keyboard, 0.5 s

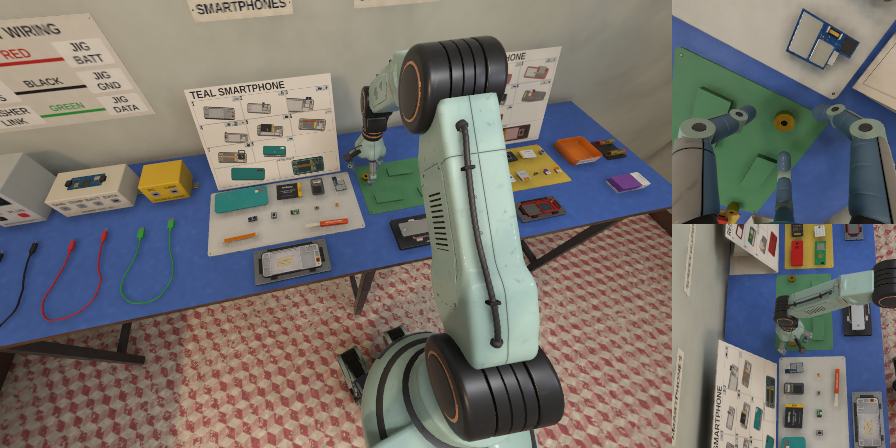R 102 629 603, 0 100 0, -16 0 99, 73, tips 0 -44 147, 38 23 147, -38 23 147. Camera 1490, 0 85 53, 100 0 0

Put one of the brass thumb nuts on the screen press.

> f12 q1 x23 thumb 0 13 0 index -11 -7 0 middle 10 -6 0
